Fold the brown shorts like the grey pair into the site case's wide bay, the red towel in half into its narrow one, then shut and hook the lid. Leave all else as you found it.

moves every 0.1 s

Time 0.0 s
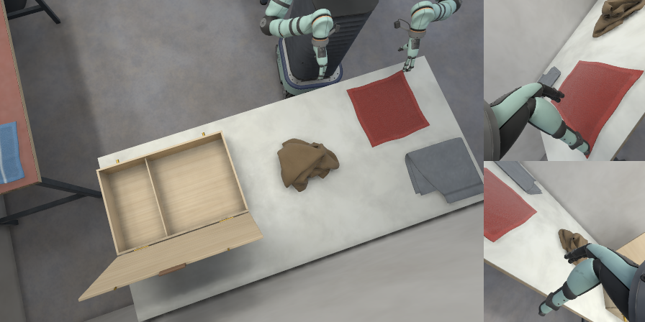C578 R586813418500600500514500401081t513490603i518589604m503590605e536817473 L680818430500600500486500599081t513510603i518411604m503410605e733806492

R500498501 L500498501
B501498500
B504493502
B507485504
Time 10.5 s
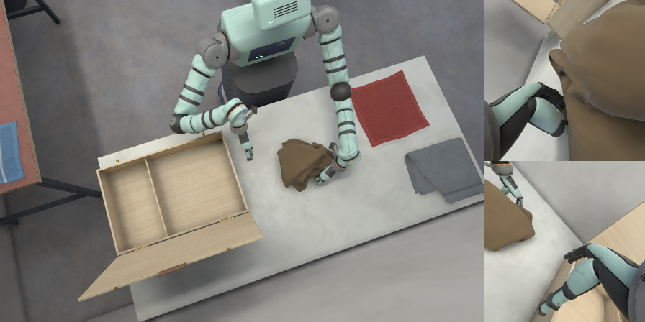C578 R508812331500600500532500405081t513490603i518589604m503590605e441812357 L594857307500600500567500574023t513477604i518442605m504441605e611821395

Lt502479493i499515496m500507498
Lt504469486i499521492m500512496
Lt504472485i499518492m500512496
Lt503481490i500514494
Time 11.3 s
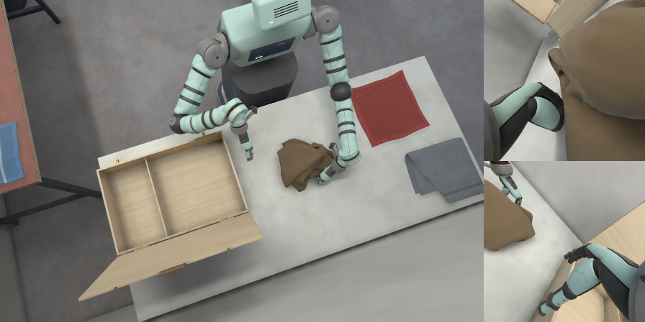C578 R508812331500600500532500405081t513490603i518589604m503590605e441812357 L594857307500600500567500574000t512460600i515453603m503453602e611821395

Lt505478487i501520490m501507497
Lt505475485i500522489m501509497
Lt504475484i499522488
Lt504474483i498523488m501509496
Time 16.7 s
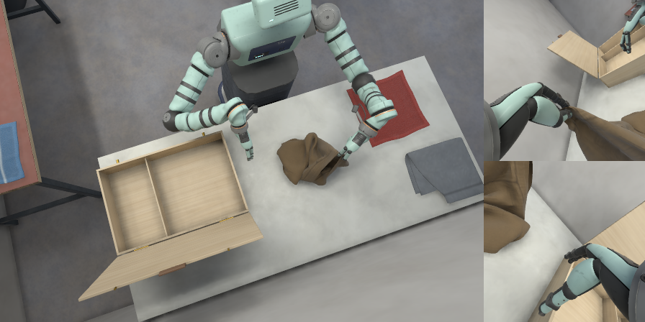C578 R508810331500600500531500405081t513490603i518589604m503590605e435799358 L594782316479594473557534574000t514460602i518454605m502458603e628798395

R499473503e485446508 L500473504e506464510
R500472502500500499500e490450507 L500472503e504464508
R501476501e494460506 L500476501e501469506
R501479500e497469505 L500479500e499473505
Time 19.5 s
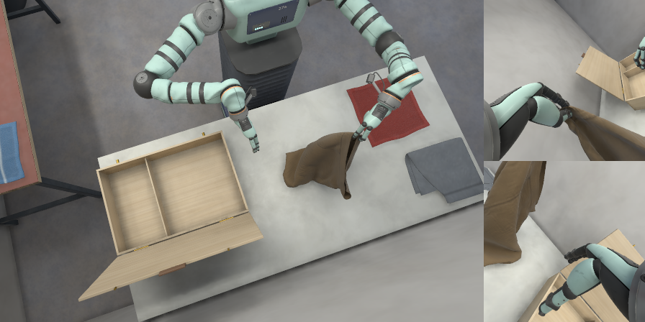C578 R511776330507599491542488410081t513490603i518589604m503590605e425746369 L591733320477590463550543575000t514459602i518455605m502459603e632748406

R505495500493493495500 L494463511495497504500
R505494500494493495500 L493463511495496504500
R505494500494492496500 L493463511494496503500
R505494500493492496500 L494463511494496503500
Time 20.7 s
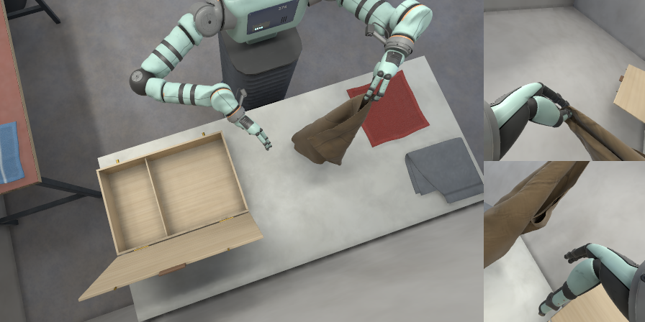C578 R518770327533589468563454437081t513490603i518589604m503590605e418754375 L582686331473574438530567568000t514459602i518454605m502459603e630727407

R503497500497496498500 L496478508496498502500
R502497501498498498500 L498487505
hold
hold
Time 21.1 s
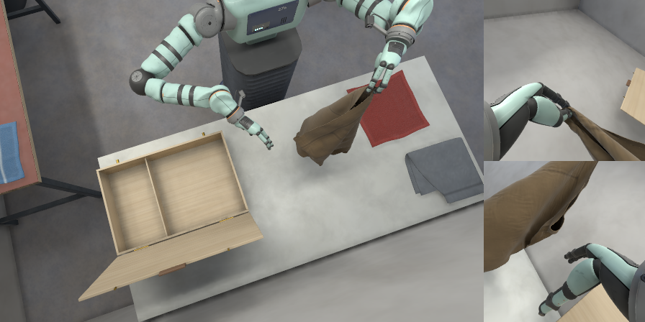C578 R519769327537586466564450442081t513490603i518589604m503590605e418756375 L581679333473571435527571566000t515459602i518454606m502459603e629724407

Lm502508495
hold
R501498502 L500498503m501509495
R501497503 L500498504
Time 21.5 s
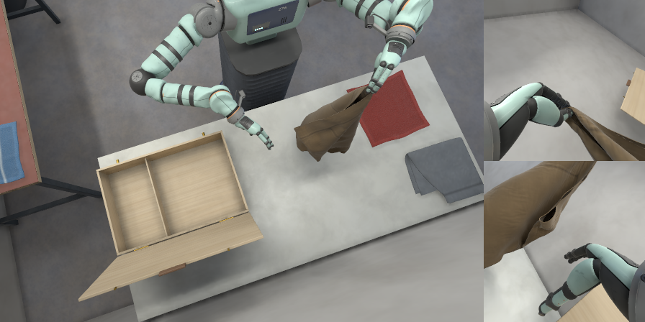C578 R520769327537586466564450442081t513490603i518589604m503590605e418756375 L581679333473571435527571566000t516459602i519454606m506458603e629724407

Li496529483
hold
hold
hold
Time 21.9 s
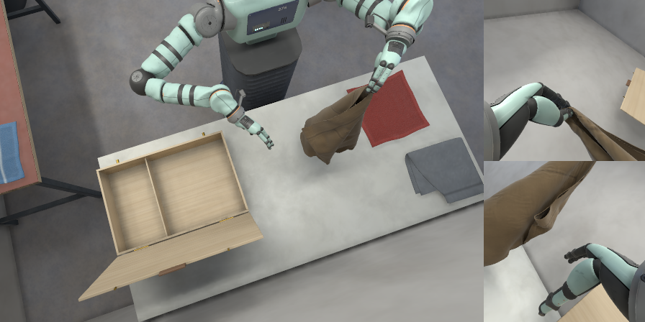C578 R520769327537586466564450442081t513490603i518589604m503590605e418755375 L581679333473571435527571565000t516459602i519454606m506459603e629724407

hold
hold
hold
hold
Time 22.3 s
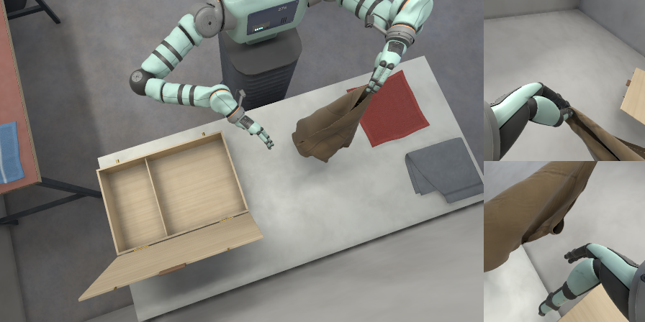C578 R520769327537586466564450442081t513490603i518589604m503590605e418755375 L581679333473571435527571565000t516459602i519454606m506459603e629724407

hold
hold
hold
hold
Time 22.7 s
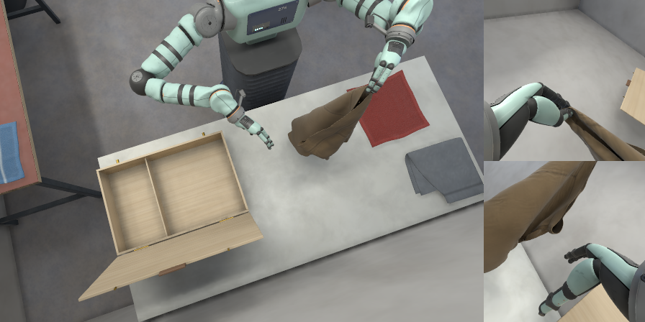C578 R520769327537586466564450442081t513490603i518589604m503590605e418755375 L581679333473571435527571565000t516459602i519454606m506459603e629724407

hold
hold
hold
hold
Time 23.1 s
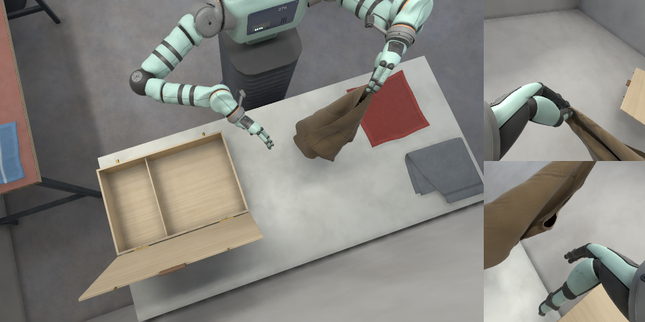C578 R520769327537586466564450442081t513490603i518589604m503590605e418755375 L581679333473571435527571565000t516459602i519454606m506459603e629724407

hold
hold
hold
hold
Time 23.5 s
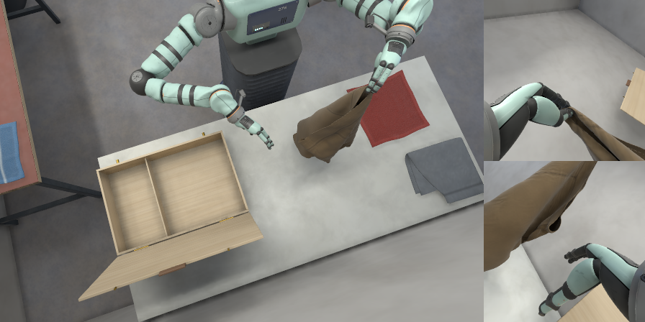C578 R520769327537586466564450442081t513490603i518589604m503590605e418755375 L581679333473571435527571565000t516459602i519454606m506459603e629724407

hold
hold
hold
hold
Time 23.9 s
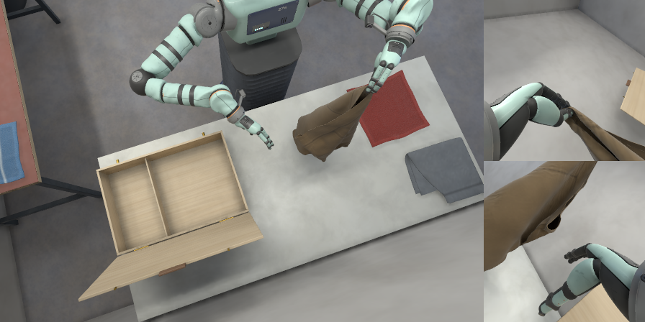C578 R520769327537586466564450442081t513490603i518589604m503590605e418755375 L581679333473571435527571565000t516459602i519454606m506459603e629724407

hold
hold
hold
hold
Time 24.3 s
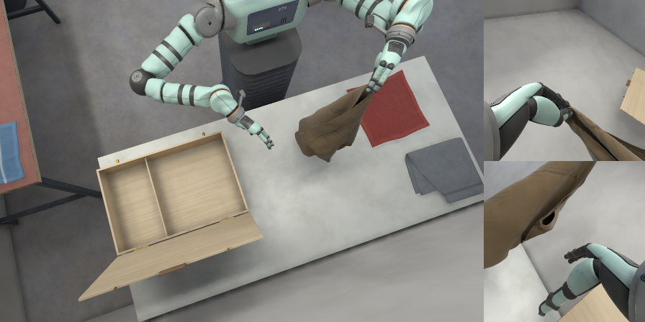C578 R520769327537586466564450442081t513490603i518589604m503590605e418755375 L581679333473571435527571565000t516459602i519454606m506459603e629724407

hold
hold
hold
hold
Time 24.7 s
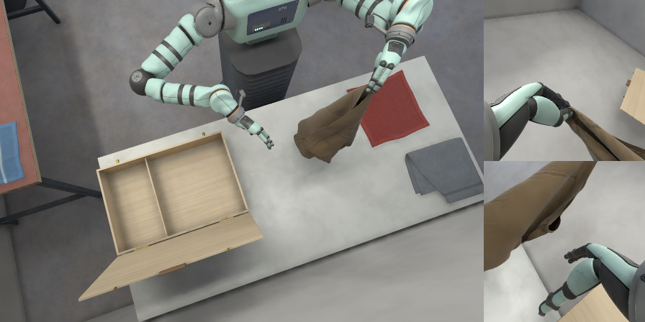C578 R520769327537586466564450442081t513490603i518589604m503590605e418755375 L581679333473571435527571565000t516459602i519454606m506459603e629724407

hold
hold
hold
hold
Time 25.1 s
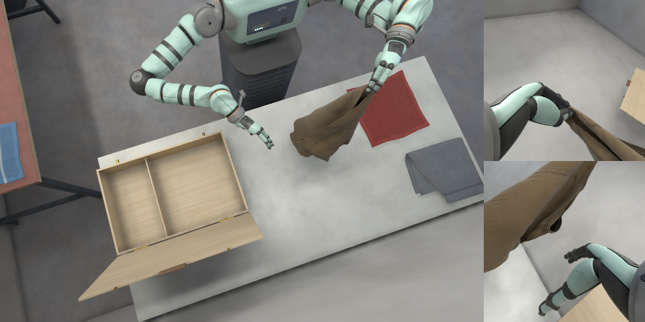C578 R520769327537586466564450442081t513490603i518589604m503590605e418755375 L581679333473571435527571565000t516459602i519454606m506459603e629724407

hold
hold
hold
hold
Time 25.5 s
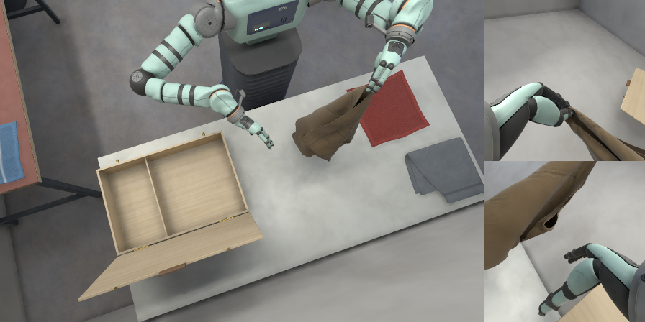C578 R520769327537586466564450442081t513490603i518589604m503590605e418755375 L581679333473571435527571565000t516459602i519454606m506459603e629724407

hold
hold
hold
hold
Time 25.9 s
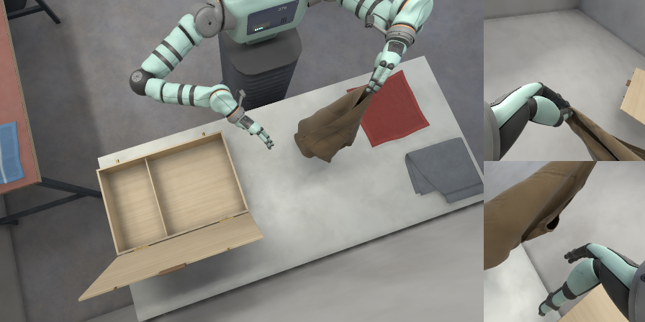C578 R520769327537586466564450442081t513490603i518589604m503590605e418755375 L581679333473571435527571565000t516459602i519454606m506459603e629724407

hold
hold
hold
hold
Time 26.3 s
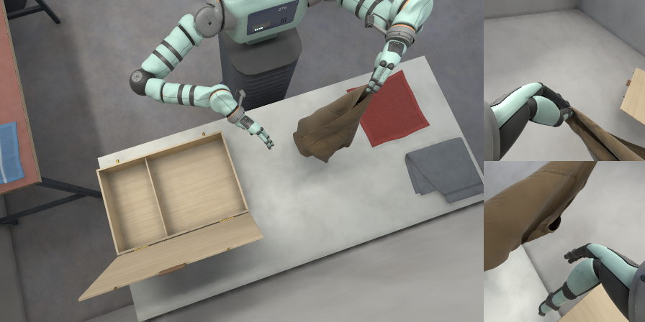C578 R520769327537586466564450442081t513490603i518589604m503590605e418755375 L581679333473571435527571565000t516459602i519454606m506459603e629724407

hold
hold
hold
hold
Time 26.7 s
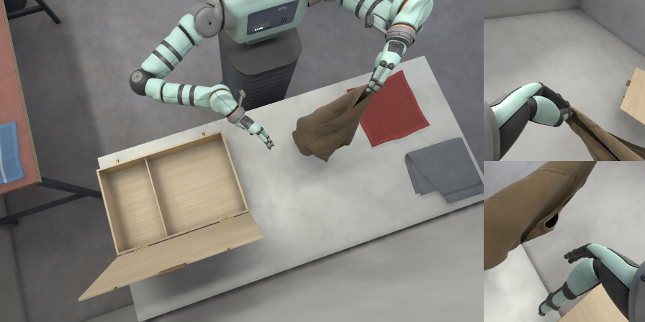C578 R520769327537586466564450442081t513490603i518589604m503590605e418755375 L581679333473571435527571565000t516459602i519454606m506459603e629724407

hold
hold
hold
hold
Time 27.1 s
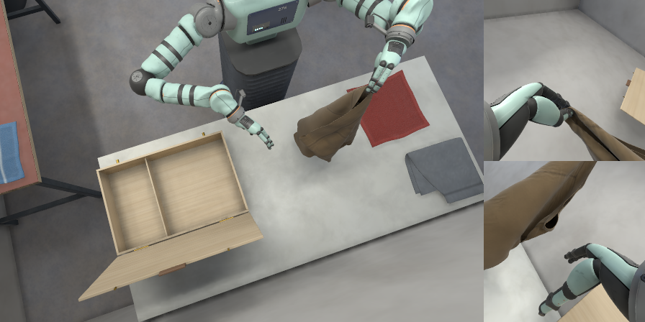C578 R520769327537586466564450442081t513490603i518589604m503590605e418755375 L581679333473571435527571565000t516459602i519454606m506459603e629724407

hold
hold
hold
hold
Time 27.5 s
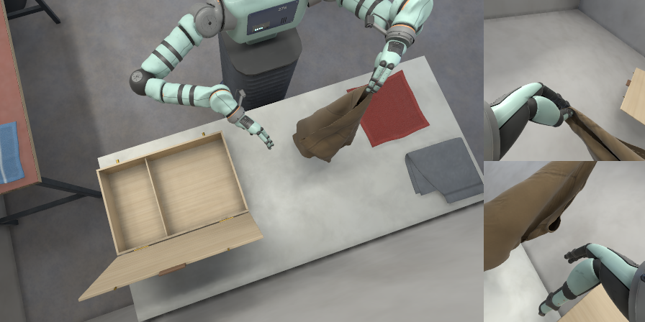C578 R520769327537586466564450442081t513490603i518589604m503590605e418755375 L581679333473571435527571565000t516459602i519454606m506459603e629724407

hold
hold
hold
hold
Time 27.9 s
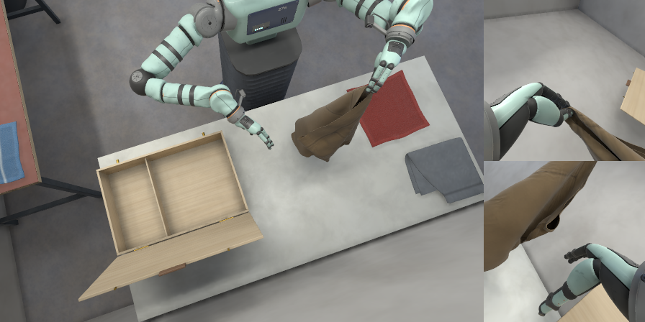C578 R520769327537586466564450442081t513490603i518589604m503590605e418755375 L581679333473571435527571565000t516459602i519454606m506459603e629724407

hold
hold
hold
hold
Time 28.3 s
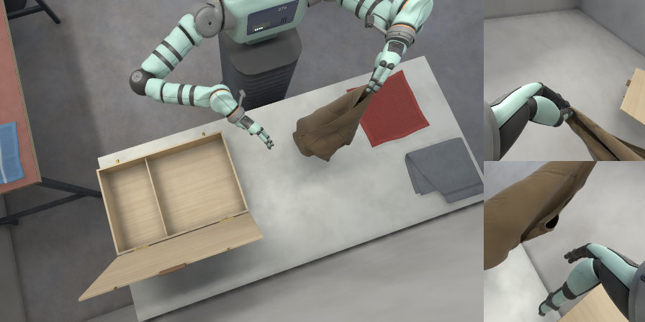C578 R520769327537586466564450442081t513490603i518589604m503590605e418755375 L581679333473571435527571565000t516459602i519454606m506459603e629724407

hold
hold
hold
hold
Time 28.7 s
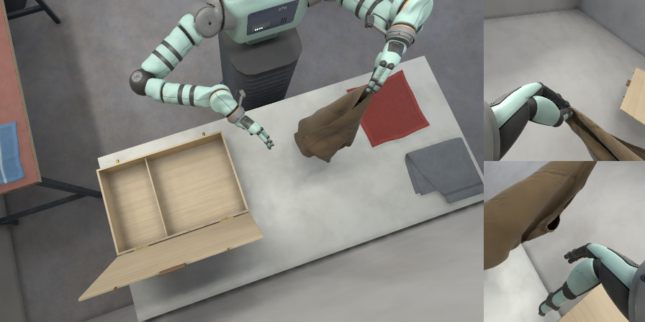C578 R520769327537586466564450442081t513490603i518589604m503590605e418755375 L581679333473571435527571565000t516459602i519454606m506459603e629724407

R501496502501502498500t500501500i500499500
R503494503503504495500t500502501i500498501m500498500
R506493504505507492500t500507502i500496501m500497500
R507491504506508490500t500502501i500498501m500497500
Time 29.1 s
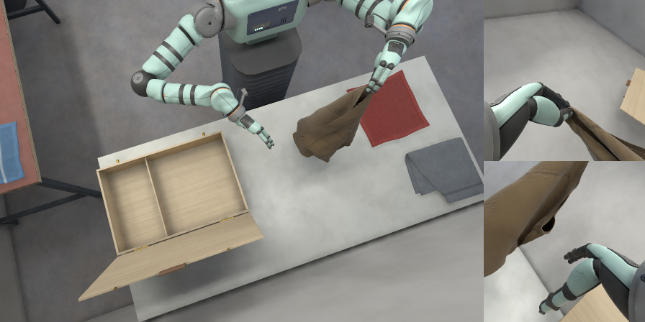C578 R521767328541585467557448436081t513492604i518587605m503588605e419758374 L581679333473571435527571565000t516459602i519454606m506459603e629724407

R507490503506509489500m500498500
R508490504507509489500t500501500i500499500m500498500
R508491505507509489500t500503501i500497501m500499500
R507491504506509489500t500511502i500493501m500496500
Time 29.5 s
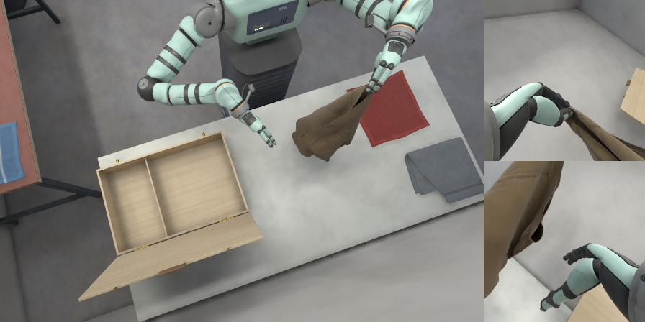C578 R525764329551581470538448424078t513495605i518584606m503586605e423763372 L581679333473571435527571565000t516459602i519454606m506459603e629724407

R507491504506509489500t500501500i500499500m500499500
R508491504506509489500t500510501i500495501m500496500
R508490504507509489500t500496499i500502499m500498500
R508490505507509489500t500503500i500498500m500497500
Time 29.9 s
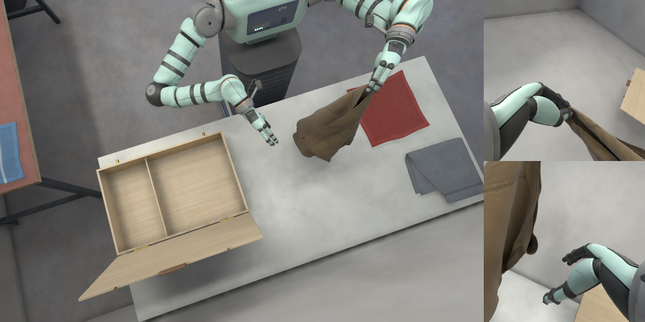C578 R528760330560574470518451415067t513502606i518580607m503582605e429769370 L581679333473571435527571565000t516459602i519454606m506459603e629724407

R508491505506509489500t500516500i500489501m500493500
R508491505506509489500t500500499i500499499m500497500
R507491504506509489500t500501500i500499500m500498500
R507491504507509490500t501509499i500493500m500494500 L500498502
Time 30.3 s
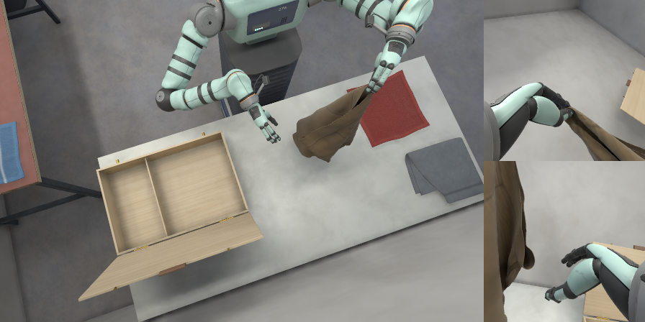C578 R532756331568566468498458409059t513506606i518576606m504578605e437774367 L581679333473571435527571565000t516459602i519454606m506459603e629724407

R508491505507509490500t500496499i500500499m500499500
R508491505506509489500t500503500i500498500m500497500
R507491505506509489500t499493499i500504499m500501500
R507490505507509489500t500497499i500500499m500499500
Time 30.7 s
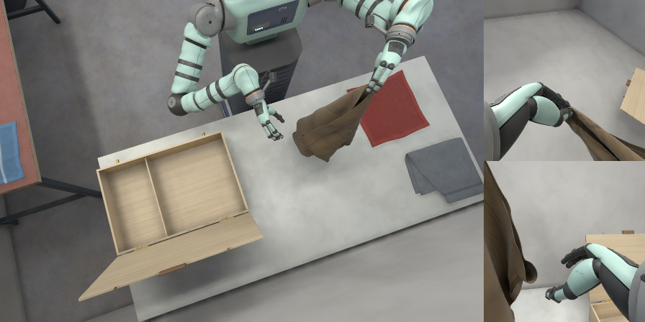C578 R535753332574558465479470407054t513508605i518574606m504575605e447778364 L581679333473571435527571566000t516459602i519454606m506459603e629724407

R508490504507509489500t500499500m500499500
R508492504506508490500t501511500i500493500m500494500
R506493504505507492500t500502500i500498500m500499500e524509502
R504494504503505494500t500508499i500494500m500497500e521510505
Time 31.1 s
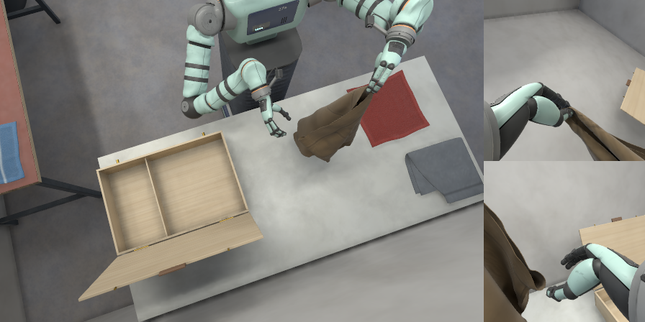C578 R539749333577550461464484408047t513511605i518570605m504571605e459782363 L581679333473571435527571566000t516459602i519454606m506459603e629724407

R502496503501503496500t499494499i500503500m500502500
Rm500501500
R499498501500500500500t500494500
R499498501
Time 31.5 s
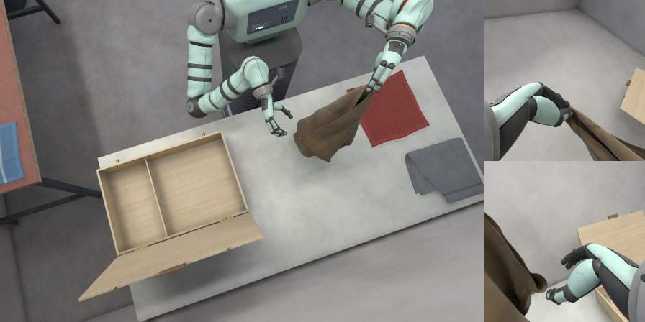C578 R540749334578548459461486409053t512507604i518573605m504573605e462783364 L581679333473571435527571565000t516459602i519454606m506459603e630724407

hold
hold
hold
hold
hold
